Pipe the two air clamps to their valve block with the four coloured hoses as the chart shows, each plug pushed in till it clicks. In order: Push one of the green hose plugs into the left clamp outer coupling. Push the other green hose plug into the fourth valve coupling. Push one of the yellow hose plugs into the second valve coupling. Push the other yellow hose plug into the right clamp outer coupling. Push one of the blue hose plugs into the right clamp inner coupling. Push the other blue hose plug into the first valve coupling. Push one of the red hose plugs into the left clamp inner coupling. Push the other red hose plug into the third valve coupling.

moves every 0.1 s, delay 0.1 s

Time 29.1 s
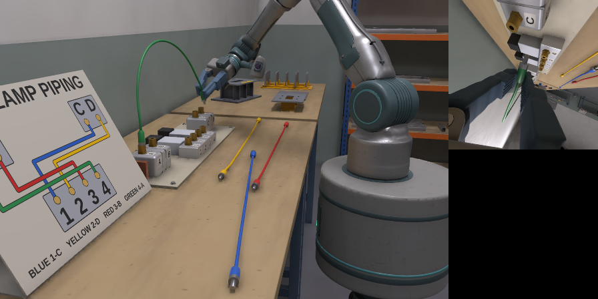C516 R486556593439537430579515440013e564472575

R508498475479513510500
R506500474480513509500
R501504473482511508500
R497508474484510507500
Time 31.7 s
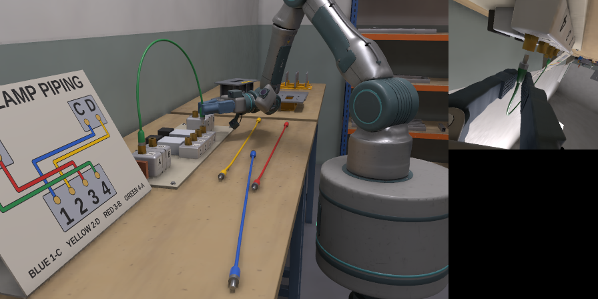C516 R484566577420499440560500420013e558480582

R500505499
R501505498
R500503498
hold
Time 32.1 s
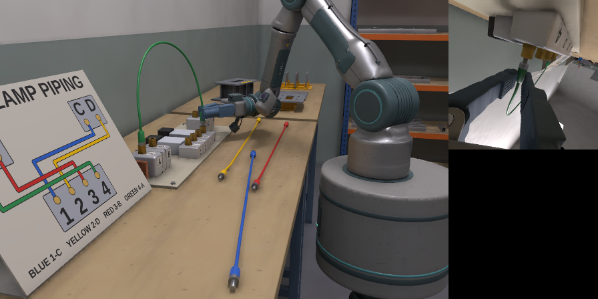C516 R484567577420499440560500420013e557482583

hold
R500501498
R500503499
R500506499
R500508499
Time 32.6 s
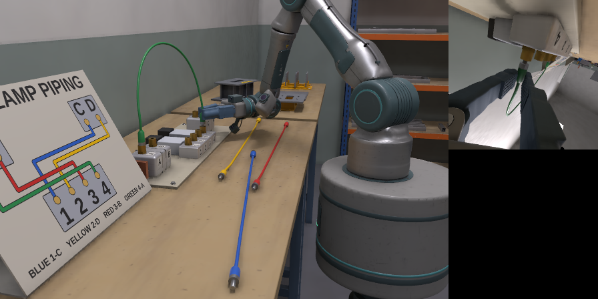C516 R484568577420499440560500420013e557483584

R500508499
R500508499
hold
hold
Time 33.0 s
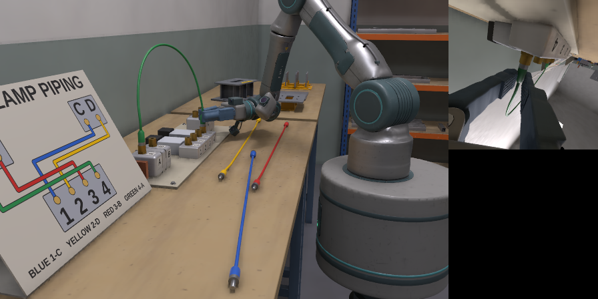C516 R484570577420498440560501420013e556484585

R500502499
R500500499
R500499499
hold
hold
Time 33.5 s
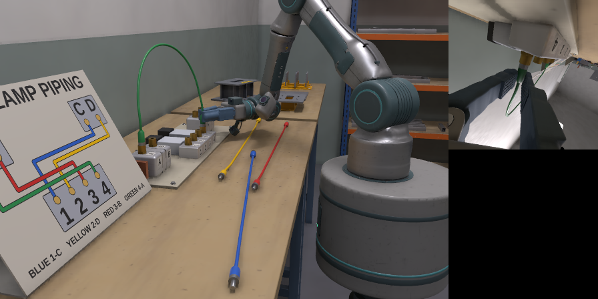C516 R484570577420499440560500420013e556483584

R500499499500500500514
R500499498500500500510
hold
R500499499
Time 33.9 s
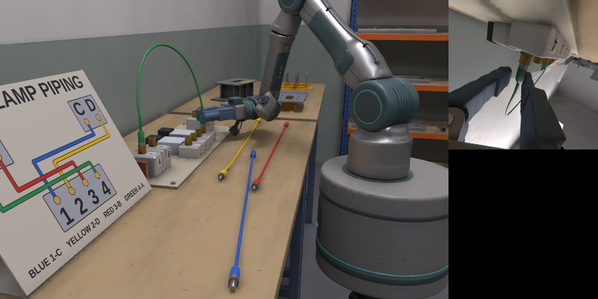C516 R484570577420499440560500420023e556483584

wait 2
R503498500
R506497502501500500500
R513494504502499499500
R520490503504498496500
R525487498507496493500
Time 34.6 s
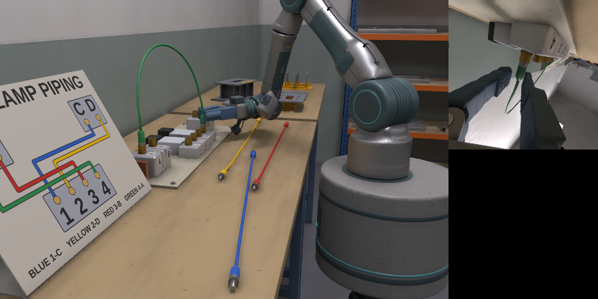C516 R487568579421501439561500421023e561480584

R525486489511494489500
R521489478515492485504
R514492467518490482500
R509496459520489481500
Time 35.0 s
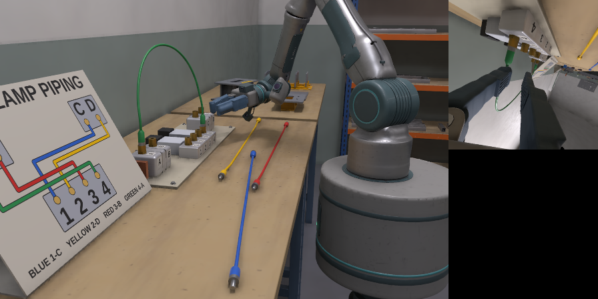C516 R497564573428525435567502426026e569466569

R505499456521488481500
R504500455521488482500
R504501454521488482500
R504502452522488483500
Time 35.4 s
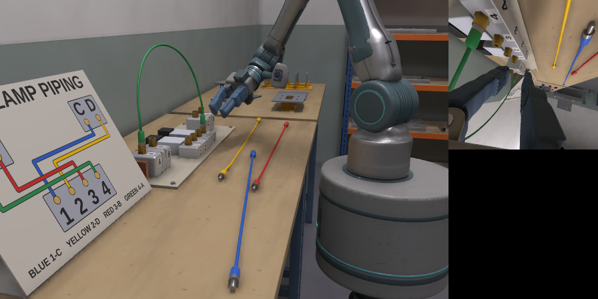C516 R498564555450560438579502438027e574454545

R504502451522487484500
R505503451522486484500
R505503451522486484500
R505506450522486485500
